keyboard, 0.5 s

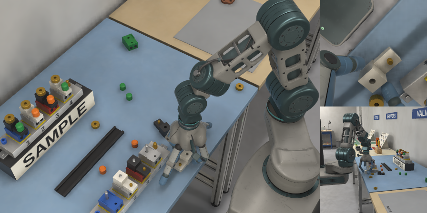R 75 1120 742, 0 100 0, -81 0 59, 40, tips 0 -30 158, 124 0 138, 0 30 158, -124 0 138. Base. Camera 1149, 0 77 64, 100 0 0

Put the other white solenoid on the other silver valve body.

> x29 thumb 0 11 -2 middle 0 -12 -3 ring 1 0 1
